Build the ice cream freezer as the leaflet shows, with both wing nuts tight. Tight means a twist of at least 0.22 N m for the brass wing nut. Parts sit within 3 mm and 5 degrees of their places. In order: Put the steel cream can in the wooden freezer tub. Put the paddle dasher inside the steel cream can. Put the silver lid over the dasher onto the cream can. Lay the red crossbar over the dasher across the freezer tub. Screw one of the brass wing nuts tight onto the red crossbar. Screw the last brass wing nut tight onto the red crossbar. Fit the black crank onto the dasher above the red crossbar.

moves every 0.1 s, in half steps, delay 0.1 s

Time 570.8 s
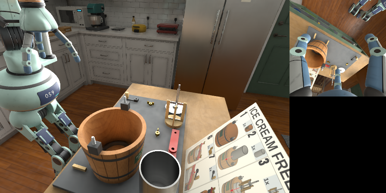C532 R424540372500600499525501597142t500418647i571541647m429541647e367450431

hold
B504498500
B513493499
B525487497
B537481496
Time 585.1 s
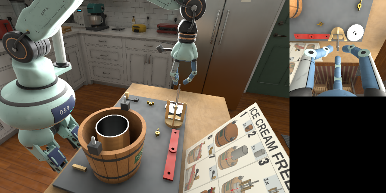C532 R537566389500600500571500570026t500479647i518511646m482510647e455482400

R503554500t500505500m505497500
R500540500t500505500i496498500m505497500
R499520499t500505500i496498500m505497499
Rt500505500i496498500m505497499
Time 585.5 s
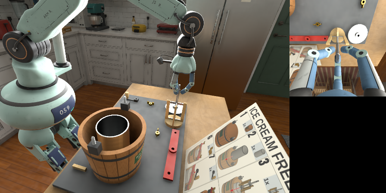C532 R538576389499600500572500570014t500485647i514508647m488507647e457485400

Rt500505500i496498500m505497500
Rt500505500i496498500m501500500
Rt500501499i499499499m501499499
Rt500505497i493495496m508495495
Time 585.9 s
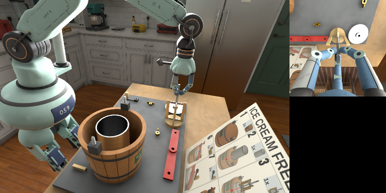C532 R538576389500600500572500570007t500490647i511507647m490506647e457485400

Rt500509494i488492492m514492491
Rt500509495i488493493m513493492
R500496500m512494493
R500482500
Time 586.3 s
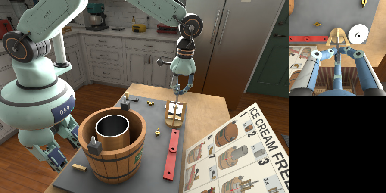C532 R538577389500600500572500570005t500490646i511506646m492504646e457485400

R500466500
R492454494
R482444484i488493493
R462432467t500510495i486493492m514493492
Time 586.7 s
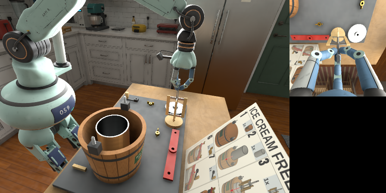C532 R536567388500600500571500570005t500490646i511506646m492504646e454480399

R446422452t500511494i484492490m515492490
R434416442i484491490m516492490
R431418439t500511494
R428416436
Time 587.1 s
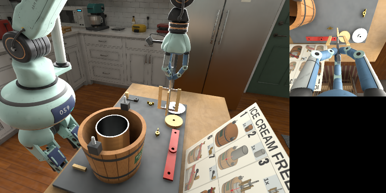C532 R525552378500600500572500570004t500491646i510506646m492504646e444471397

R427416435
R425420433
R422424431
R421434429
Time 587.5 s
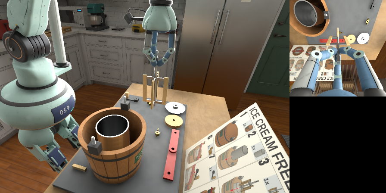C532 R506533362500600500572500570004t500491646i510506646m492504646e427459394

R417446428
R414468425
R417498428
R429532438
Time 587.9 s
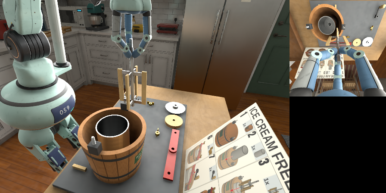C532 R488526346500600500572500570004t500491646i510506646m492504646e416454393

R442552448
R459548465
R473534479
R489516491
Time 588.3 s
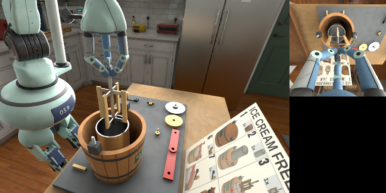C532 R478536338500600500571500570004t500491646i510506646m492504646e413453391

hold
hold
hold
R499512499501500501500
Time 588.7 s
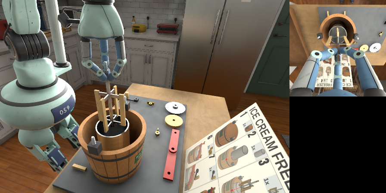C532 R478537337499600500571501570004t500491646i510506646m492504646e413453391

R500526497503502500500
R500544497
R500556500
R499560501i483491489m516493490
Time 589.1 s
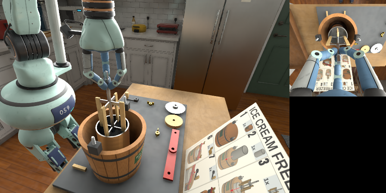C532 R478546337499600501572500569004t500491646i510506646m492504646e416455389

R499562501
R500562500
R500562500
R500560500
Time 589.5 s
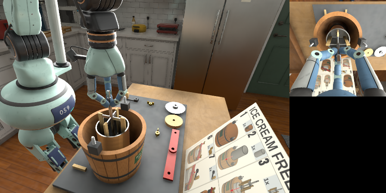C532 R478560337499600501572500569004t500491646i510506646m492504646e419457386

R499554501
R499544501
R500530500
R500522500
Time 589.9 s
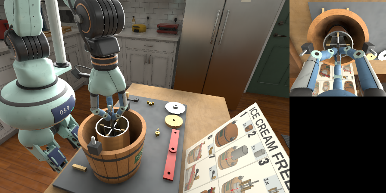C532 R478570337499600501572500569004t500491646i510506646m492504646e423460383

R500518500
R500510500
hold
hold
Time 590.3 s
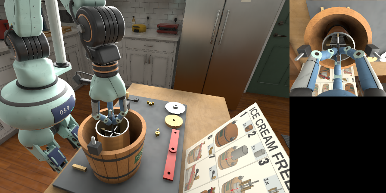C532 R478572337499600501572500569004t500491646i510506646m492504646e424461382

Rt500508496i487493492m513495493
R500496500t500503499i496498498m504498498
R500482500t500499500i501501500m499500500
R500466500t500497500i503502500m497501500
R500444500t500495500i504502500m496502500
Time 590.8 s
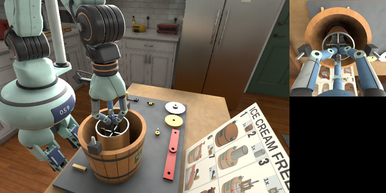C532 R478570337499600501572500569007t500489646i512507647m491505647e422460383

R504428501t500482500i514508500m485509500
R513438513t500479500i517509500m481512500
R527460530i514508500m484510500
R548486557t500492500
